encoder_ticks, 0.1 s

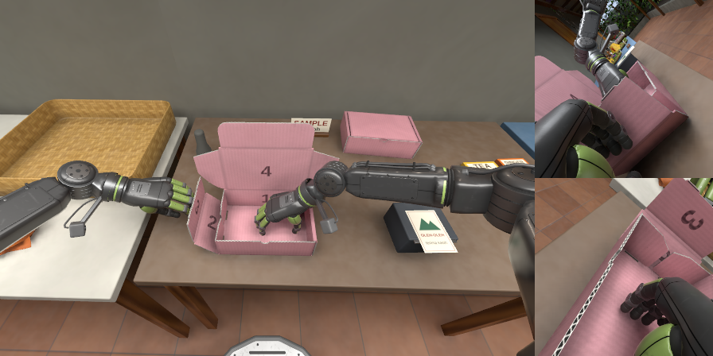R joints 75 34 -103 96 99 -38 -39, 417 -31 17, -1 1 -100, 0 100 1, 71, tips 14 5 125, 21 91 125, 4 91 125, -13 91 121, -27 93 108. L joints 41 63 -56 92 133 -60 -97, 429 219 82, 15 -42 -90, 9 91 -41, 26, tips 16 -29 123, 21 -69 125, 4 -71 124, -12 -74 122, -27 -76 110. Torso joints 428. Base. Head 0 49. Camera 98 1 594, 66 0 -75, 0 -100 0
2904,2436,880,3140,3177,1611,1605,71,14,5,125,21,91,125,4,91,125,-13,91,121,-27,93,108,2520,2766,1411,3094,3558,1366,948,26,16,-29,123,21,-69,125,4,-71,124,-12,-74,122,-27,-76,110,428,0,0,2048,2049,2602

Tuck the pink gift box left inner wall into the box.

2896,2431,875,3129,3176,1611,1599,72,13,6,125,21,91,125,3,96,127,-13,91,121,-28,93,108,2510,2730,1421,3110,3568,1388,958,38,15,-20,124,21,-73,125,3,-75,126,-12,-74,122,-27,-76,110,427,0,0,2048,2049,2602
